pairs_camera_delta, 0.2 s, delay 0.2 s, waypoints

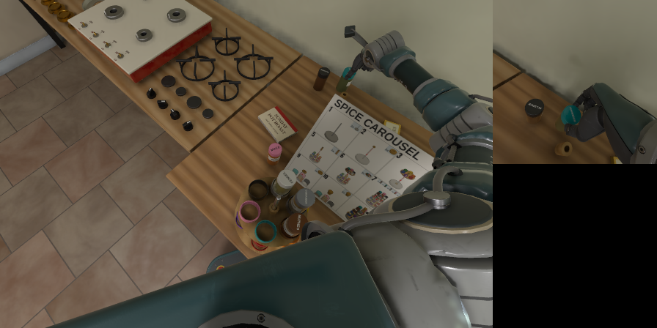R 370 -327 803, -17 27 95, 58 -75 32, 22, tips 15 20 124, 15 71 125, 7 45 63, -10 42 56, -22 42 51. Base. Head -17 66. Camera 731, 0 -41 -91

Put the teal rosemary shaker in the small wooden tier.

position x=-88 y=+29 z=-45 rotation rx=-0.1 ry=-2.1 rz=-4.6 grip=-15 thumb thumb_x=+1 thumb_y=+19 thumb_z=-4 index index_x=+2 index_y=-18 index_z=-5 middle middle_x=+0 middle_y=+0 middle_z=+0 ring ring_x=+0 ring_y=+0 ring_z=+0 little little_x=+0 little_y=+0 little_z=+1 | base forward=-1 left=+0 turn_left=+0.0 | head pan=+0.2 tilt=+0.0
